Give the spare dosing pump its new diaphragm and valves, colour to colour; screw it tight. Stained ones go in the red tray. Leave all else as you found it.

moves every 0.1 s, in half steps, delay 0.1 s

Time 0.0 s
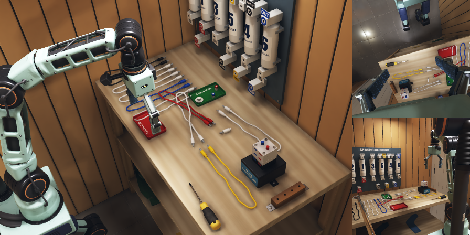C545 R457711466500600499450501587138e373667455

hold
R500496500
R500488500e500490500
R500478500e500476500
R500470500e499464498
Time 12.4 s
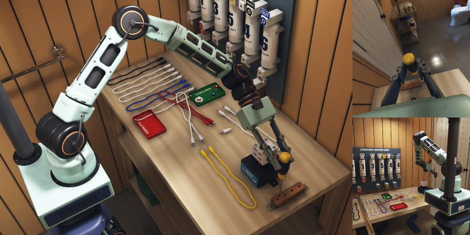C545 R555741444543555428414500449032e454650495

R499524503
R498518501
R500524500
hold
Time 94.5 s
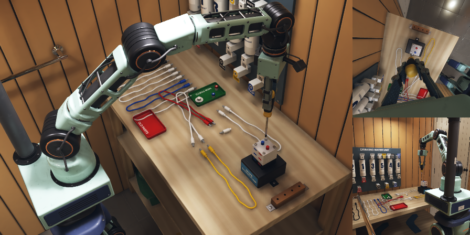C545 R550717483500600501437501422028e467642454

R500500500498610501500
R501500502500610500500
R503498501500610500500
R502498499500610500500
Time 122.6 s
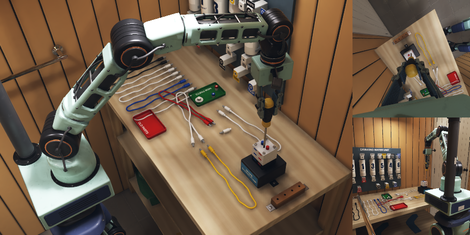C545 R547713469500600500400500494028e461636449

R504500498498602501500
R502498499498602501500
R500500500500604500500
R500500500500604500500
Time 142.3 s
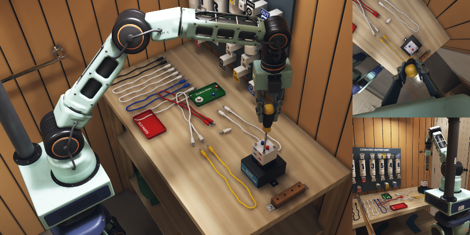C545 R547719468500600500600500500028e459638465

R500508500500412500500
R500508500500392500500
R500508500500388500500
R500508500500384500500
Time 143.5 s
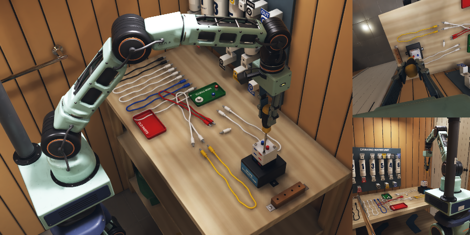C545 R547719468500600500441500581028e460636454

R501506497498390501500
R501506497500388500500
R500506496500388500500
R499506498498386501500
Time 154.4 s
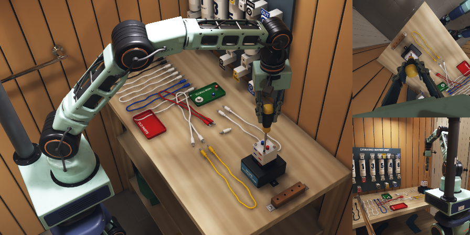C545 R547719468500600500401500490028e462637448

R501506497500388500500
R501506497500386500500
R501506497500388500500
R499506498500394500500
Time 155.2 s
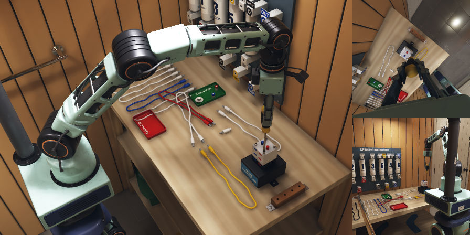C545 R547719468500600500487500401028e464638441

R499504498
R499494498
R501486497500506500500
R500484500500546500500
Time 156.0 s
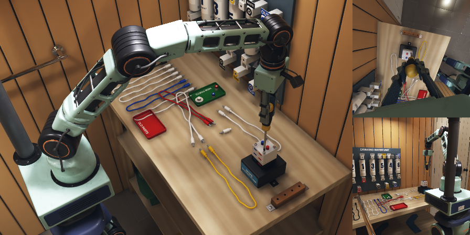C545 R547717468500600500430500429028e462637445

R501498502500610500500
R500500500500612500500
R500500500500612500500
R503500501500610500500
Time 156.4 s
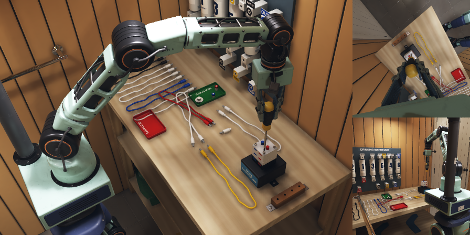C545 R547717468500600500400500505028e461636449

R502500499498610501500
R502500499498608501500
R500500500500610500500
R500500500500612500500
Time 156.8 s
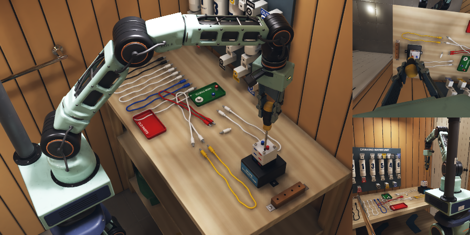C545 R547717469500600500437500577028e461636454

R499500498500610500500
R500500500500608500500
R499500498500610500500
R499498498498610501500
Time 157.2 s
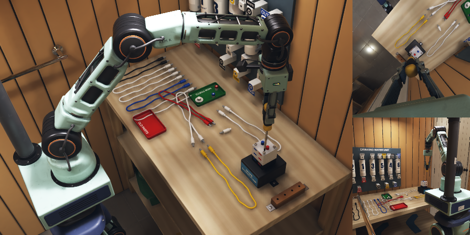C545 R547717468500600500515500599028e460636458

R500500500500610500500
R500500500500610500500
R497502499500610500500
R497502499500610500500e499500512
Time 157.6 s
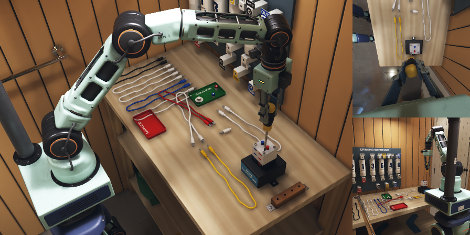C545 R547717468500600500583500555028e460637462

R498504501500604500500
R500510500500564500500
R500516500500514500500
R499512498500460500500
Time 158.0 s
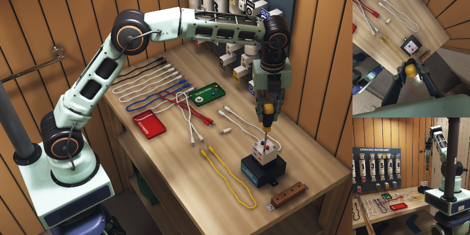C545 R547718468500600500600500500028e459637464

R499506498500420500500
R500506500500402500500
R500506500498400501500
R500506500498398501500
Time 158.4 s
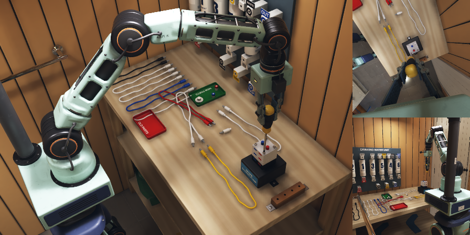C545 R547719468500600500584500554028e460636460

R501506497500398500500
R501506497501398502500
R501506497500396500500
R499506498498398501500
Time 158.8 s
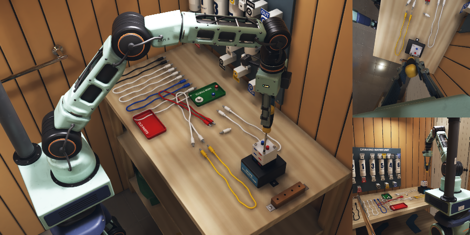C545 R547719468500600501533499594028e460636457

R499506498498398501500
R501506497498398501500
R501506497500398500500
R499506498500396500500
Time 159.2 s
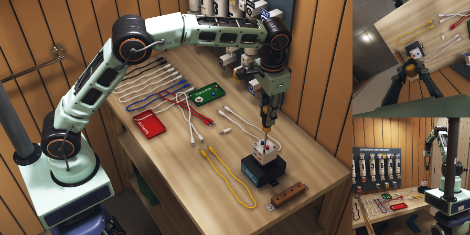C545 R547719468500600500460500591028e461636453

R499506498498398501500
R499506498498398501500
R501506497500406500500
R501506497500440500500
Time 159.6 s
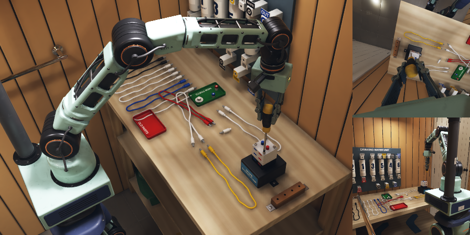C545 R547719468500600500405500530028e462637449

hold
hold
hold
R499490498
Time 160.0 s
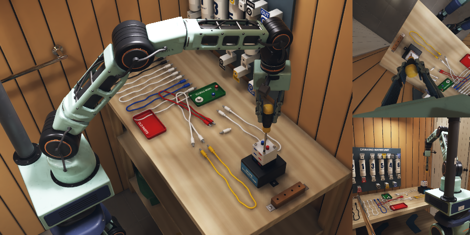C545 R547719468500600501401500513028e462637448

R503478492498494501500
R513478459500470500500
R524498426502446499500
R530526404502434499500
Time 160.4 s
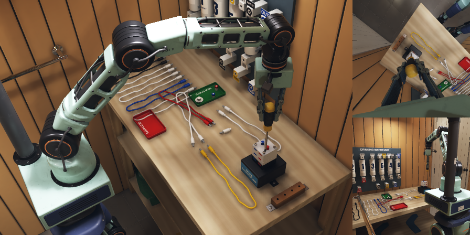C545 R549716463500600500400500498028e463638444

R531548406500432500500
R526574425500444500500
R518590446500460500500
R509586472500476500500
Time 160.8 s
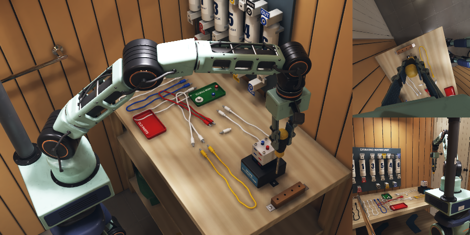C545 R555726446499600501409499458028e468644436

R504570489
R500540500499498498500
hold
hold
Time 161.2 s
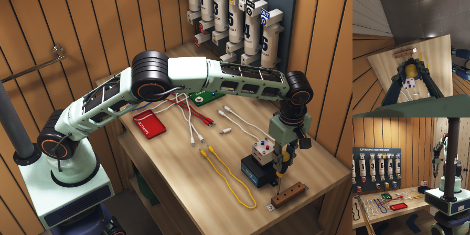C545 R556741442499600501415499448028e471648434

hold
R502516499
R502530499500502500500
R500532500
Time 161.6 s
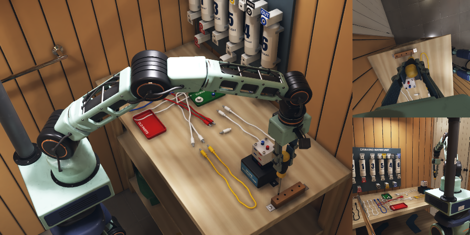C545 R556742442499600501415500448028e472648433

R500522500
R500516500
R500514500
R500510500
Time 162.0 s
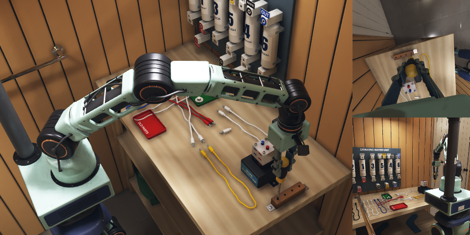C545 R556747442499600501414500449028e473650433

hold
hold
hold
R500508500
R500518500
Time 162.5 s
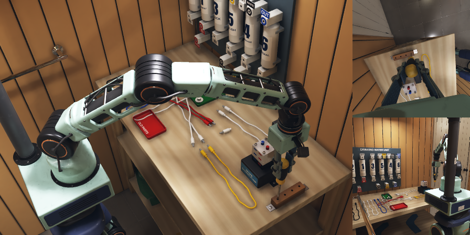C545 R556749442499600501414500449028e473650433

R500514500
R500504500
hold
hold
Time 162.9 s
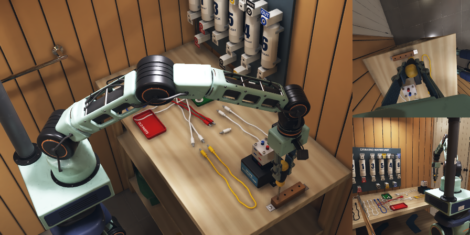C545 R556751442499600501414500449028e474651433

R500510500
R500520500
R500516500
hold
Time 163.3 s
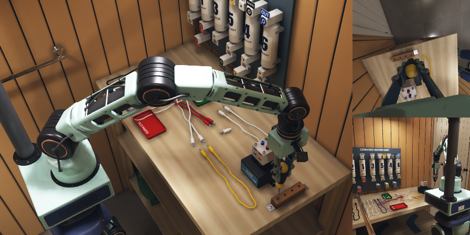C545 R556754442499600501414500449028e474652433

hold
R500506500500500500534
hold
R500502500
hold
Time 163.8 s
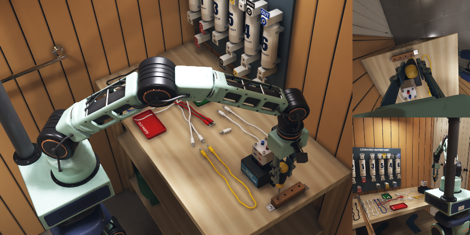C545 R556755442499600501414500449048e475652433

hold
hold
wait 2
R500474500
R500446500
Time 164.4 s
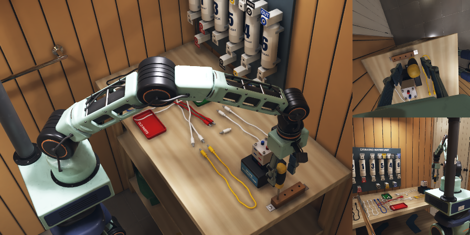C545 R556754442499600501414500449062e474651433

R498428501
R500426500
R500430500
R500438500
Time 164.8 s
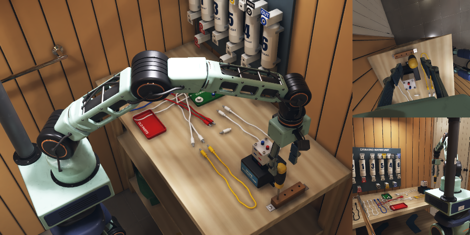C545 R556740442500600501414500449062e471648434

R498464501
R500490500
hold
hold
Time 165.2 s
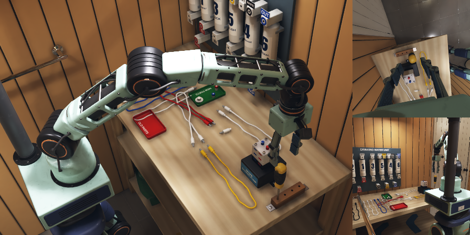C545 R556732442500600501414500449062e470646434

hold
B500504500
B500512500
B500520500
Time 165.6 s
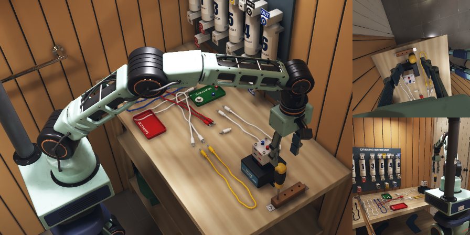C545 R556732443499600501414500449062e469646436

B500525501
B500529501
B500531500
B501531500
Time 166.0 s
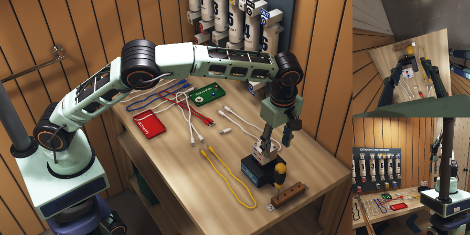C545 R550732453499600501414500449062e462646446

B501528501
B500522501
B500516500
B500508500
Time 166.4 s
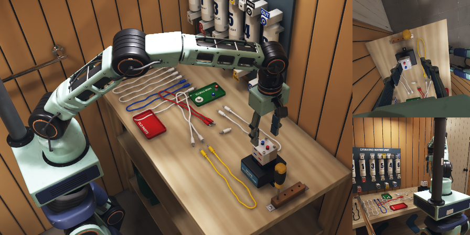C545 R544732463499600500414500448062e458646454

hold
hold
hold
hold
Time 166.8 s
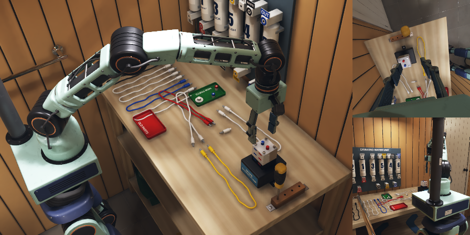C545 R543732464499600501414500449062e457646456

R501502502500504500514
R503512507500526500500
R506522515500552500500
R511532519500574500500
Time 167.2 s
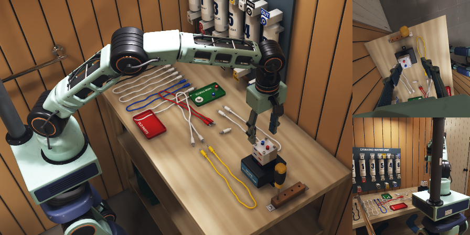C545 R544734465500600501408500461074e458647458

R512538521500590500500
R513542525498596501500
R511540526498598501500
R513540525500596500500
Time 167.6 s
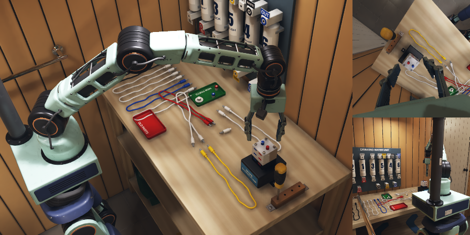C545 R546741469500600501402499518076e461649462

R512538523499594498500
R510534522500582500500
R508526518500566500500
R505514507500536500500
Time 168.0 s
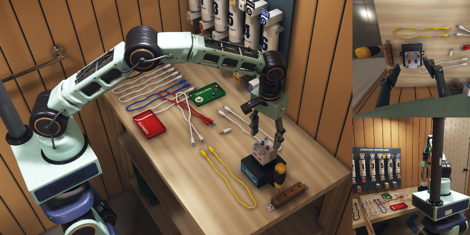C545 R549750475500600500440500580076e464655470

R501504502500512500500
hold
hold
R498522501
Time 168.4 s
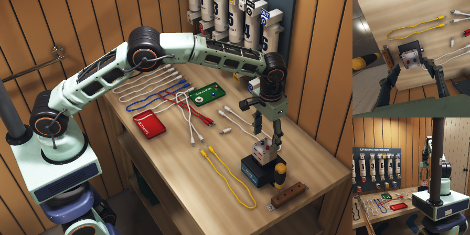C545 R549751476500600500449500586076e465655471

R498544501500498500500
R500552500
R498548501500498500500
R498530501
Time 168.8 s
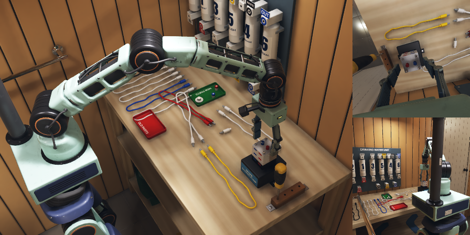C545 R549760476500600500449500586076e467659471

hold
hold
R499498498499500498460
R500500500500500500460
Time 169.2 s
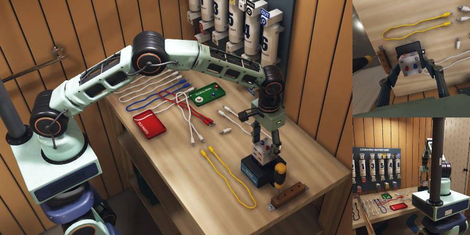C545 R548762476500600500448500585076e467659471

R500500500500500500460
R500500500500500500460
R498500501500500500460
R500500500500500500490
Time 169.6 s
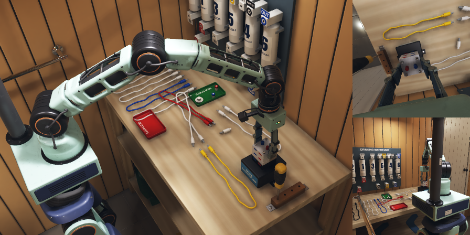C545 R548762476500600500448500585057e467658471

R500500500500500500490
R500500500500500500490
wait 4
R500494500
R500488500501500497500
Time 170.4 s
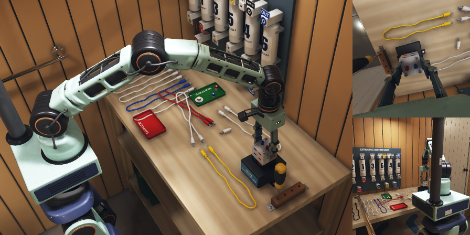C545 R548762476500600500448500585057e467658471

R500484500502500495500
R499486498504500494500
R499490498
hold
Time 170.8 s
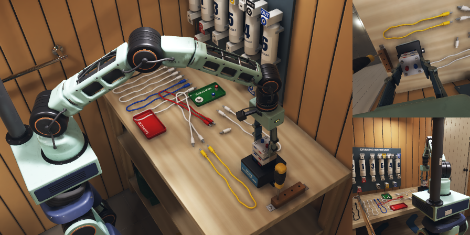C545 R548760476504600502448500585057e465655470

hold
hold
hold
R501472502497500503500
R496448500496500506500
